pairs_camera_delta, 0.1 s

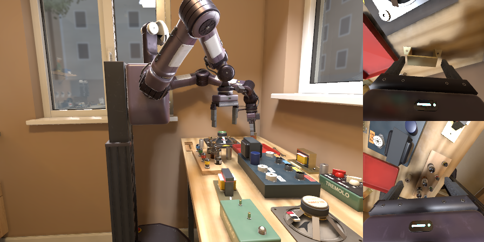R 187 8 857, 1 99 15, -84 9 -53, 110. L 444 68 1230, 11 99 11, 41 -14 90, 97. Base. Camera 338, -2 -99 -15

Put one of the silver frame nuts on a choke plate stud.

R: position x=+0 y=+0 z=+0 | L: position x=+3 y=+19 z=-2 rotation rx=+0.2 ry=+0.0 rz=+0.0 | base forward=+0 left=+0 turn_left=+0.0
